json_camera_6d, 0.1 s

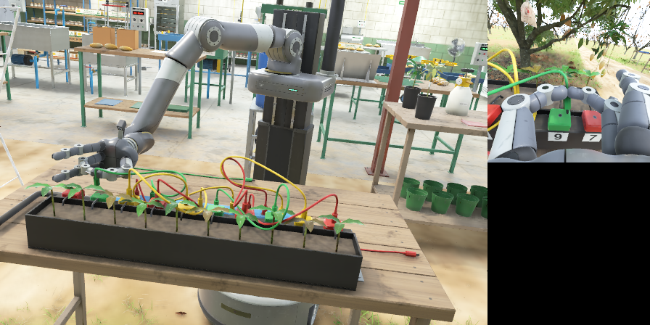R -371 29 1044, -15 36 -92, -98 -21 8, 0, tips 0 -14 158, 30 94 177, 0 7 161, -30 94 176. Base. Camera 572, 9 -94 -34
{"arm": {"position": [-0.371, 0.029, 1.044], "rotation": [0.162, -0.909, -0.385, -0.975, -0.207, 0.078], "gripper": 0.000, "thumb": [0.000, -0.014, 0.158], "index": [0.030, 0.094, 0.177], "middle": [0.000, 0.007, 0.161], "ring": [-0.030, 0.094, 0.176]}, "base": [0.000, 0.000, 0.000]}

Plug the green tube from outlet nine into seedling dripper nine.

{"arm": {"position": [-0.368, 0.030, 1.044], "rotation": [0.161, -0.909, -0.385, -0.975, -0.207, 0.079], "gripper": 0.000, "thumb": [0.000, -0.009, 0.155], "index": [0.030, 0.095, 0.176], "middle": [0.000, 0.000, 0.157], "ring": [-0.030, 0.095, 0.176]}, "base": [0.000, 0.000, 0.000]}
